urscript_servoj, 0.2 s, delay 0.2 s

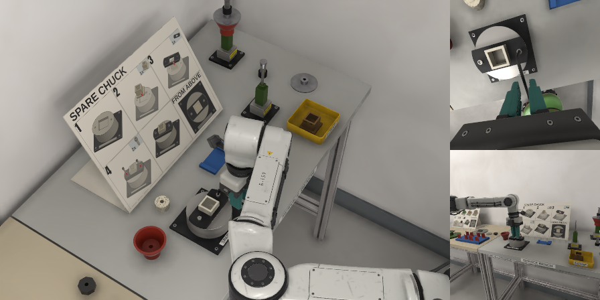R joints -6 88 92 106 93 89 -68, 748 -344 100, 1 -1 -100, -54 -84 0, 19. Torso joints 365. Base. Camera 725 520 1320, 4 -64 -77, -100 -7 0
servoj([-0.0998, 1.5376, 1.6011, 1.8474, 1.6246, 1.5460, -1.1798])
rq_move(203)
set_torso([0.365])
set_base([0.000, 0.000, 0.0000])

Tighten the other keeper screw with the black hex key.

servoj([-0.0994, 1.5248, 1.6162, 1.8464, 1.6412, 1.5339, -1.1810])
set_base([0.000, 0.000, -0.0002])
